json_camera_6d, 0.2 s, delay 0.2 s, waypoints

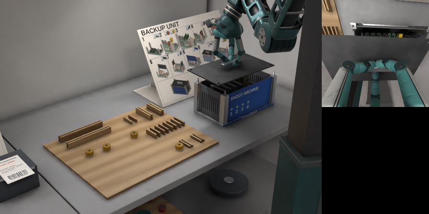R 234 -155 1607, 9 90 43, 98 -17 13, 9, tips 0 -8 145, 8 4 147, -19 11 152. Base. Camera 816, -1 -89 -46
{"arm": {"position": [0.234, -0.155, 1.607], "rotation": [-0.192, -0.410, 0.892, 0.977, -0.167, 0.133], "gripper": 0.009, "thumb": [0.000, -0.008, 0.145], "index": [0.008, 0.004, 0.147], "middle": [-0.019, 0.011, 0.152]}, "base": [0.000, 0.000, 0.000]}

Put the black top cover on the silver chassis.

{"arm": {"position": [0.275, -0.149, 1.653], "rotation": [-0.192, -0.414, 0.890, 0.978, -0.156, 0.139], "gripper": 0.008, "thumb": [0.000, 0.003, 0.139], "index": [-0.013, -0.007, 0.129], "middle": [0.015, -0.008, 0.127]}, "base": [0.000, 0.000, -0.001]}
